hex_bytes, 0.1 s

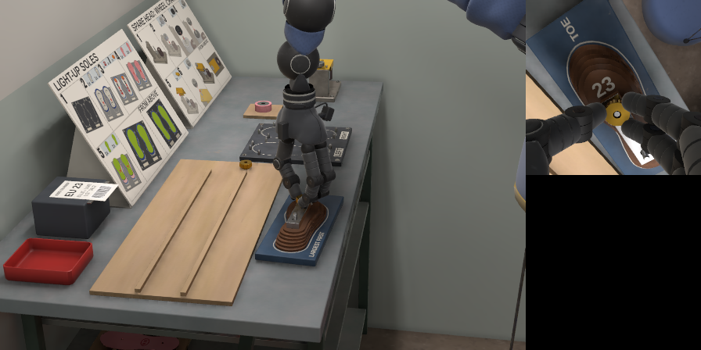R 57 715 1519, 2 100 -2, 64 -3 -77, 15, tips 0 -19 176, 15 18 176, -15 20 178. Camera 789, -1 41 91, 100 3 0

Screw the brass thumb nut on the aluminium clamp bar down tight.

8017FF800800800800E218007EA80280080D7FF80080E801
